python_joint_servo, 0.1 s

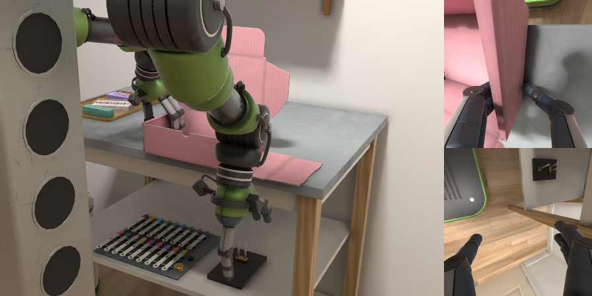R joints -9 -26 85 3 -74 10, 247 -200 689, 41 -1 -91, 91 -3 41, 121, tips 0 -70 146, 12 68 147, -12 69 147. L joints -14 0 80 -23 -76 -69, 478 122 781, 16 -33 -93, 7 94 -32, 13, tips 0 15 145, 12 -15 146, -12 -14 147. Torso joints 742. Base. Camera -512 -556 1170, 83 45 -34, 48 -88 2
right.servo_j([-0.157, -0.459, 1.485, 0.054, -1.298, 0.168])
right.gripper.move(0.121)
right.move_thumb(0.000, -0.070, 0.146)
right.move_index(0.012, 0.068, 0.147)
right.move_middle(-0.012, 0.069, 0.147)
left.servo_j([-0.253, -0.003, 1.398, -0.410, -1.331, -1.212])
left.gripper.move(0.013)
left.move_thumb(0.000, 0.015, 0.145)
left.move_index(0.012, -0.015, 0.146)
left.move_middle(-0.012, -0.014, 0.147)
torso.move(0.742)
base.move(0.000, 0.000, 0.000)

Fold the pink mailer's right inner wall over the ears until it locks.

right.gripper.move(0.126)
right.move_thumb(0.000, -0.099, 0.129)
right.move_index(0.012, 0.098, 0.131)
right.move_middle(-0.012, 0.098, 0.131)
left.gripper.move(0.047)
left.move_thumb(0.000, 0.035, 0.145)
left.move_index(0.012, -0.032, 0.146)
left.move_middle(-0.012, -0.032, 0.146)
